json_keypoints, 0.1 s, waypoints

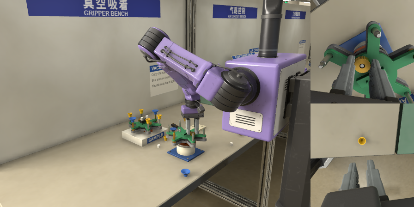R 248 -604 196, 0 0 -100, 8 -100 0, 18. L 350 13 124, 0 0 -100, 69 73 0, 27. Base. Camera -254 926 585, 64 -71 -29, -75 -67 -3
{"right": {"points": [247.3, -604.0, 316.5, 246.0, -585.3, 196.4, 249.0, -622.8, 196.5]}, "left": {"points": [349.4, 13.4, 244.1, 365.6, 30.4, 124.1, 333.7, -3.5, 124.0]}, "base": [0.0, 0.0, 0.000]}

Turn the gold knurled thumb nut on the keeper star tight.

{"right": {"points": [247.2, -604.5, 316.0, 245.9, -585.9, 196.0, 249.0, -623.4, 196.0]}, "left": {"points": [349.8, 13.5, 243.8, 367.4, 20.7, 123.8, 332.6, 6.2, 123.7]}, "base": [0.0, 0.0, 0.001]}
